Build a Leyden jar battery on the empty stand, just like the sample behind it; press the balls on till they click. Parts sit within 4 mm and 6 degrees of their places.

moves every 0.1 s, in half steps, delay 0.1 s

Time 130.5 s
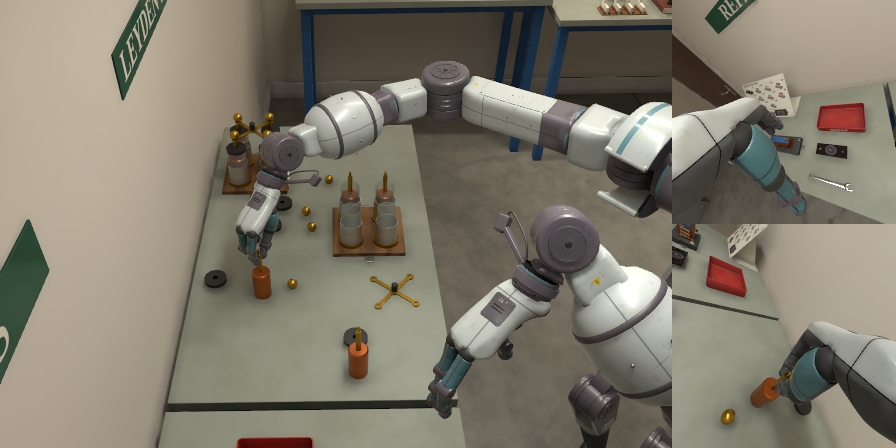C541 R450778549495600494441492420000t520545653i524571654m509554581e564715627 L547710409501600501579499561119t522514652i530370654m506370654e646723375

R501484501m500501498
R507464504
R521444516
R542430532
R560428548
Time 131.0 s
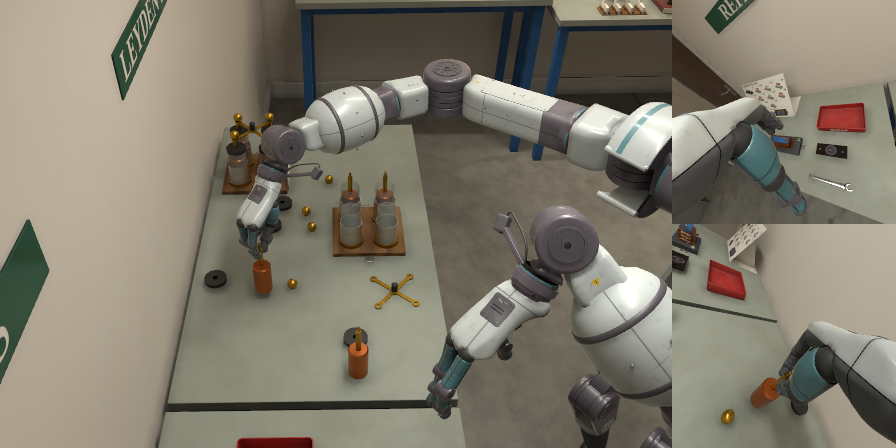C541 R452772550495600494441492420000t520545653i524571654m509555579e566714629 L547711409501600501579499561119t522514652i530370654m506370654e646723375

R568432556
R574440559500500500500
R575444561
R578450561
R579452562e574498554
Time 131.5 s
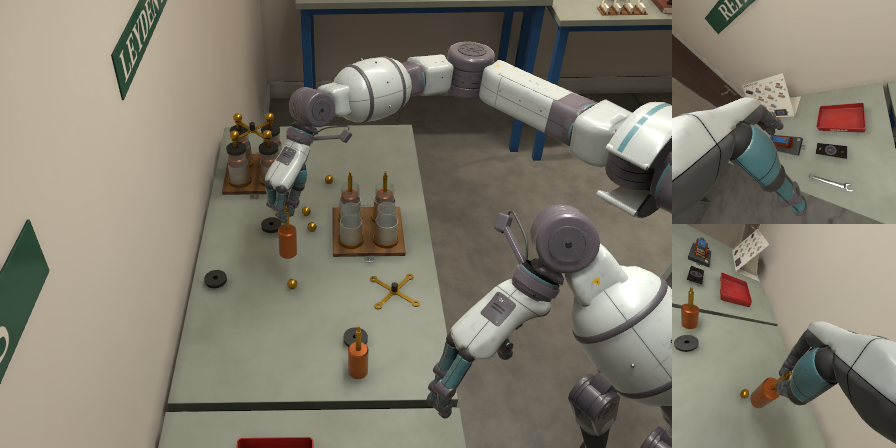C541 R469755564494600494440492420000t520545652i524571654m509555579e582710645 L547710409501600501579499561119t522514652i530370654m506370654e646723375

R581456564
R579458565
R581464567
R584468567
R581476564e586502537
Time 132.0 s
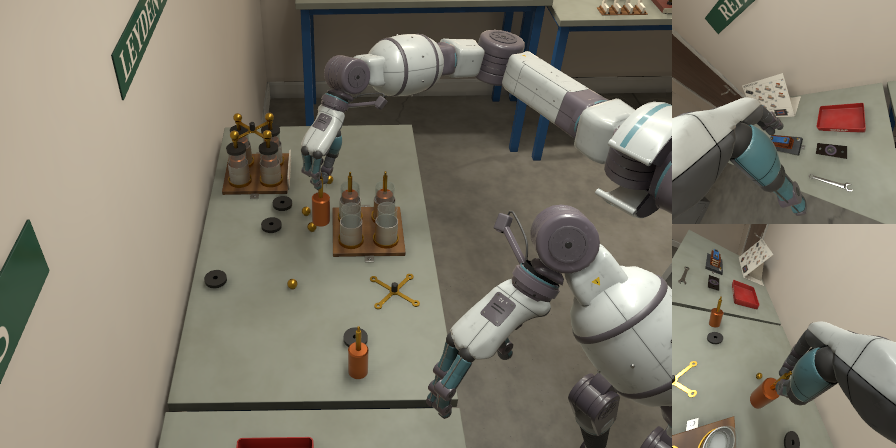C541 R489745580494600494440492420000t520545652i524571654m509555579e603709658 L547710409501600501579499561119t522514652i530370654m506370654e646723375

R572486558e580506531
R553502543e559506521
R531516523t505514496i502488496m500501500
R511520509
R501514501
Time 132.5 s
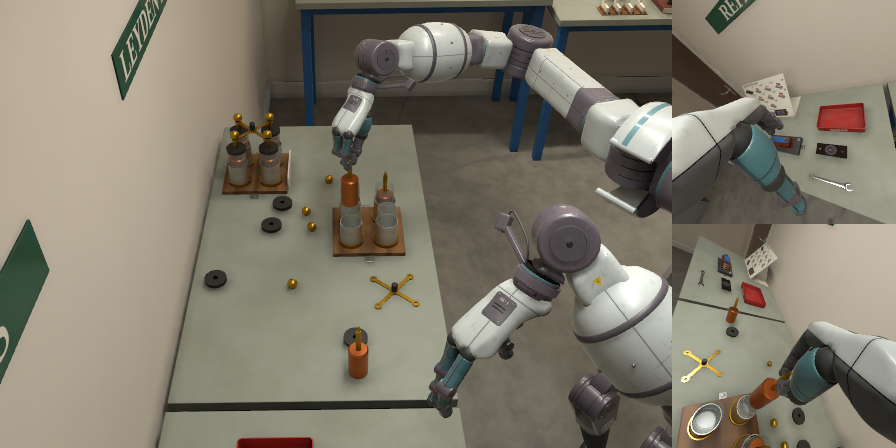C541 R505743593494600494440492420000t521545653i524571654m509555579e621709665 L547710409501600501579499561119t522514652i530370654m506370654e646723375

R500508500
R500504500
hold
R500500500
hold
